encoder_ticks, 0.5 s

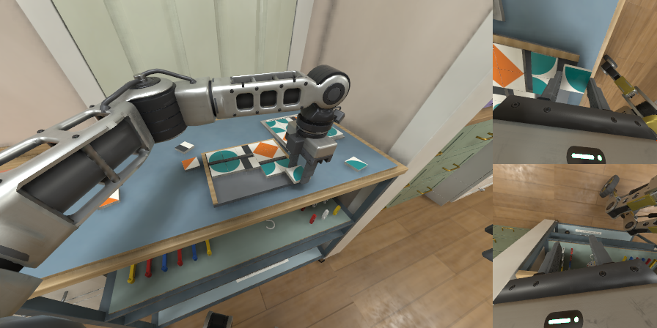R joints 84 91 -70 127 -81 101 -13, 302 -367 98, 0 1 -100, -77 64 1, 52. L joints 93 0 -87 74 91 -94 13, 447 -67 67, 0 1 -100, -87 -50 -1, 47. Torso joints 389. Base. Head 10 42. Camera 122 14 369, 73 13 -67, 17 -98 0
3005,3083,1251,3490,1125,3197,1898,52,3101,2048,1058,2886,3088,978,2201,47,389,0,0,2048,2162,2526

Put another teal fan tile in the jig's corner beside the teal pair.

3006,3083,1251,3490,1126,3198,1898,52,3091,2052,1055,2893,3081,989,2206,42,389,0,0,2048,2161,2526
